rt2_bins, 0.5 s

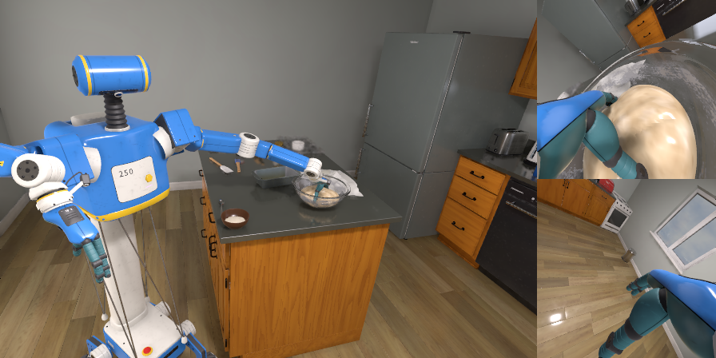R 458 -337 299, 0 1 -100, 100 0 0, 96, tips 15 -12 123, 21 106 124, 4 106 125. L 495 761 40, 2 2 -100, 10 -100 -2, 96, tips 16 34 108, 21 -121 115, 5 -124 112. Base. Camera 1081 -566 780, -52 75 -42, 81 59 6

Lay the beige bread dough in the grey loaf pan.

0 128 128 128 128 128 128 0 128 128 128 128 128 128 128 128 128 128 128 128 128 128 128 0 128 122 130 128 131 128 128 130 129 128 128 128
